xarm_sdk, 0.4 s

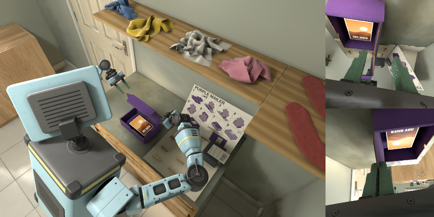R 559 -48 1024, 8 70 -71, -99 0 -12, 2. L 561 295 1048, 7 -71 -70, 99 -1 11, 44. Base. Camera 27 -499 2015, 47 40 -79, 65 -76 1
right.set_servo_cartesian([558.7, -47.8, 1023.7, -170.7, 44.2, -83.4])
right.set_gripper_position(16)
left.set_servo_cartesian([561.5, 295.2, 1048.0, 170.8, 44.7, 82.9])
left.set_gripper_position(339)
base.move(0.0, 0.0, 0.0)

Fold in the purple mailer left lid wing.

right.set_servo_cartesian([558.5, -47.8, 1024.2, -170.5, 44.3, -83.1])
right.set_gripper_position(3)
left.set_servo_cartesian([563.8, 272.1, 1025.7, 170.7, 44.8, 82.8])
base.move(-0.1, 0.2, 0.0)
